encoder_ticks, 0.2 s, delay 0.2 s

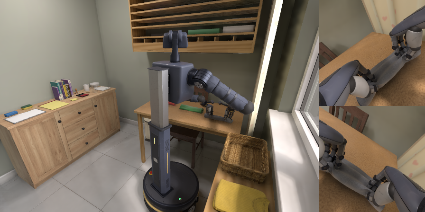R joints 39 48 -68 91 48 -33 28, 542 -190 83, -2 18 -98, 92 38 5, 7, tips 16 30 125, 22 52 126, 4 53 126, -13 49 123, -28 49 109. L joints 37 12 -75 89 1 -70 85, 499 -64 82, 6 -20 -98, -100 -5 -5, 5, tips 16 -33 126, 22 -53 126, 4 -53 126, -13 -48 122, -27 -49 109. Torso joints 763. Base. Camera -808 -811 788, 60 70 -39, 75 -66 -3
2492,2596,1276,3084,2598,1677,2363,7,16,30,125,22,52,126,4,53,126,-13,49,123,-28,49,109,2465,2182,1191,3066,2056,1254,3010,5,16,-33,126,22,-53,126,4,-53,126,-13,-48,122,-27,-49,109,763,0,0,2048

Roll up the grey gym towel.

2597,2534,1247,3000,2747,1515,2287,0,16,46,120,20,43,122,4,48,124,-13,47,122,-28,50,109,2509,2186,1259,3026,2259,1260,2916,0,16,-50,121,20,-43,123,5,-48,123,-13,-48,121,-27,-49,109,763,0,0,2048
